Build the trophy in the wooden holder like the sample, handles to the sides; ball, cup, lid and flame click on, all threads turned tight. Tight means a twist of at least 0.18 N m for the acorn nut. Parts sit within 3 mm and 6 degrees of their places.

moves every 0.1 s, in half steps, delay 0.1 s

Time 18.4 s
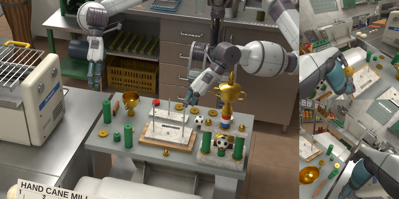C536 R445762656500600500487500401119t521486652i530630654m506630655e426749786 L538768615468593519548499588023t524472633i525412635m509445582e677745660

L491508487
Lt499496499i500503499
L500502500t500498499i500502500m500501501
Lt500498499m500501502
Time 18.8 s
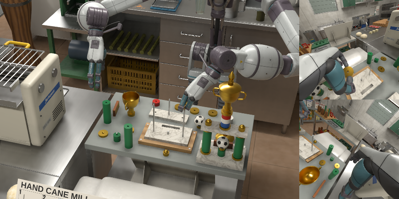C536 R445762656500600500487500401119t521486652i530630654m506630655e426749786 L535770612467593518547499588023t524472633i525413635m509444579e673746659

Lm500501503
hold
hold
L502508499
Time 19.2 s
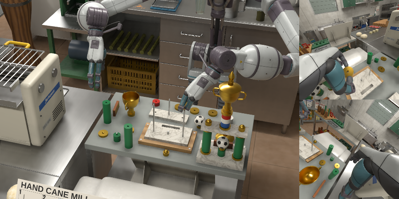C536 R445762656500600500487500401119t521486652i530630654m506630655e426749786 L535770612467593518547500588023t524472633i525412635m509445582e673746659

L500516500
L501522502
L500528500
L500548500
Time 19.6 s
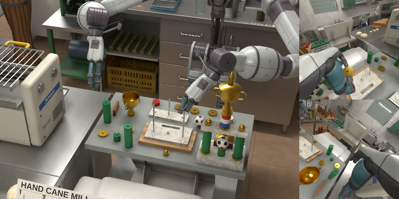C536 R445762656500600500487500401119t521486652i530630654m506630655e426749786 L535773612467593518547500588023t524472633i525412635m509445583e674747660

L500568500
L501584502e506532518
L500590500e504532519
L502592499e502536520
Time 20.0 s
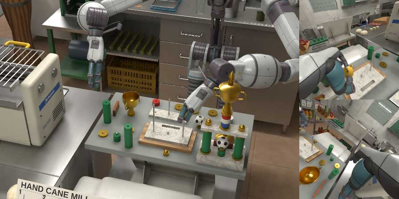C536 R445762656500600500487500401119t521486652i530630654m506630655e426749786 L535786612467593518547499588023t524472633i525412635m509445583e674753663

L501590502m500500501e499538520
L500576500e499532516
L500554500
L500536500t500497499i501504498m500500499
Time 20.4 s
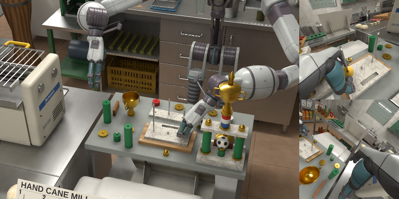C536 R445762656500600500487500401119t521486652i530630654m506630655e426749786 L535805612467593518547499588023t524472633i525412636m509445583e674761666

L501522502t499498500i500503499
L501510502
L500504500t500498499m500500501
hold
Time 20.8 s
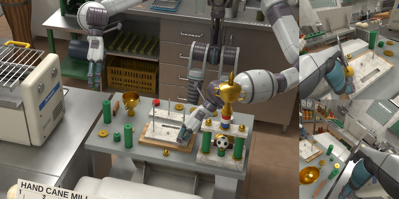C536 R445762656500600500487500401119t521486652i530630654m506630655e426749786 L535810612467593518547500588022t524471633i525412635m509445582e674763668

hold
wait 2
Ri502500500m501500500
Ri503500500m502500500
Ri503500500m503500500
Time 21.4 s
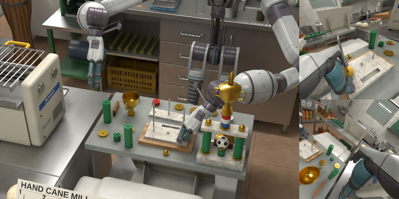C536 R445762656500600500487500401119t521486652i530629654m506630655e426749786 L535811612467593518547500588022t524471633i525412635m509445583e674763668

hold
hold
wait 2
R502504499500498500500t500501500i500496501m500498500 Lt500499500i500502499
R502506496t500505501i500492501m500495500 L500498500i500501500
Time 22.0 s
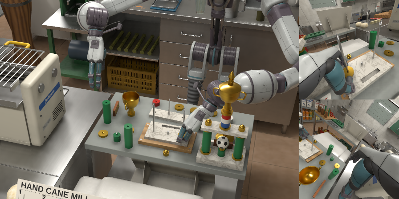C536 R445762656500600500487500401119t521486652i533629654m509630655e426749786 L535811612467593518547500588022t524471633i525412635m509445583e674763668

R504510495500496500500t500508501i500490500m500492500 Lt500501500i500499500
R504512495t500510501i500490500m500490500 L500496500
R505514494500496500500t500510500i500490500m500489500 L500484500t500501500i500499500
R505516494500494500500t500510500i500490500m500489500 L500464500t500502500i500499500
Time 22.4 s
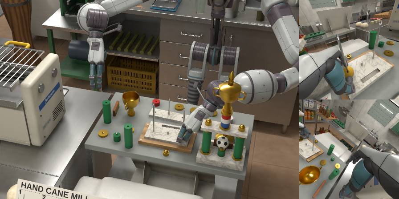C536 R446764655500600500489500401105t522495653i533617654m509622654e426750786 L535810612467593518547500588024t524472633i525411635m509445583e674763668

R507518493500494500500t500510500i501490500m500489500 L500438500498502497500t500503500i500497500m500500502
R506520491500494500500t500510500i501490500m500490500 L503420500495504493500t500503500m500500505e500456476
R507522490500494500500t500511500i500489500m500490500 L509406499496504491500m500500507
R509524489500494500500t500511500i500489500m500489500 L516402498495504489500m500500506
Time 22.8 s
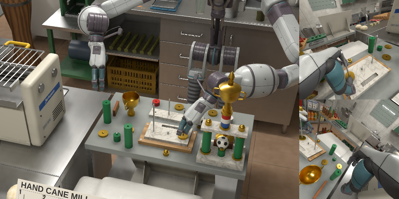C536 R447768653500600500494500400078t522508653i534604655m509608654e427752785 L535798612469594517548500588028t524475633i525409635m509445586e674758665

R509526489500492500500t500511500i500495500m500489500 L527404500495504489500m500500504
R508524487500492500500t500509500i500495500m500495500 L540408501495504489500
R509522489500494500500t500502500m500495500 L557422504496504491500m500500501e539446492
R507522490498494501500t500502500 L572440508496504491500e556452502
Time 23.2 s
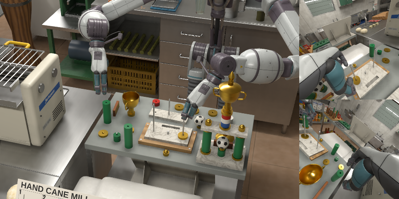C536 R449773651500600500499500400054t522521653i534595655m509595655e429754783 L541778612477596513551500586029t524476633i525408635m509446592e677747661

R507518490498494501500t500502500i500498500 L585464513496504491500e569464518
R507518493501494502500t500512498i499493499m500494498 L593488517496504491500e577474529
R507516493500494500500t500501500i500501500m501500500 L598506521496504491500
R507516493500496500500i500502500m500501500 L598520524496504491500
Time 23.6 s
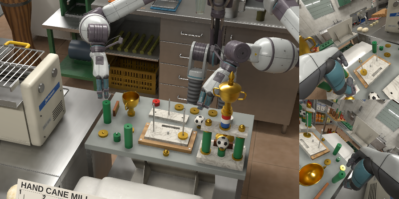C536 R450777649500600500504500400045t522525653i533590654m509591654e430756782 L559769614484598509553501585029t524476633i525408635m509446592e691738664

R505512494500496500500 L595524523496506491500
R504510495 L594526522495506489500
R502510496500498500500 L593530525495504489500
R502510496500498500500 L593530525496504491500
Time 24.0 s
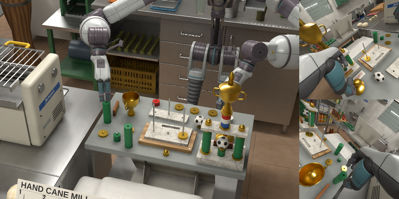C536 R452780647500600500507500400048t521524653i533592654m509592654e431758781 L580774619491599505556501583029t524476633i525408635m509446592e709736674

R502506496500498500500 L595530523496504491500e573470558
R502504499 L593528520496504491500e569466559
R502502499 L583524517497502492500e559468556
L571520514497502495500
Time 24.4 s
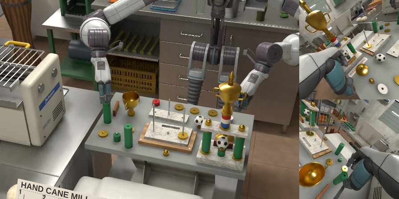C536 R452782647500600500508500400048t521524653i533592654m509592654e431759781 L601780624498600501558500581029t524476633i525408635m509446592e725730687

R500502500 L553520509
L536518506502500499500
L518508502
hold
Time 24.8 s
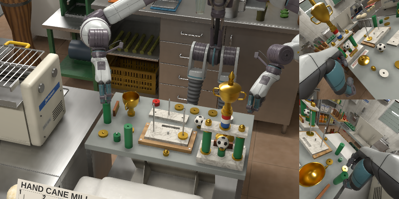C536 R452782647500600500508500400048t521524653i533592654m509592654e431759781 L613784626500600500559500581029t524476633i525408635m509446592e733725696

hold
hold
R501516502
R501536502
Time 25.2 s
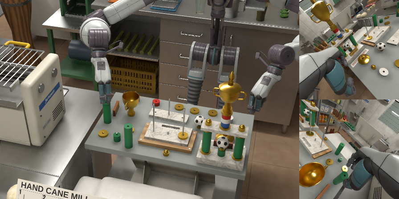C536 R452782647500600500508500400048t521524653i533592654m509592654e431759781 L614785626500600500559500581029t524476633i525408635m509446592e734725697

R501554502
R500560500
R499560498
R500554500
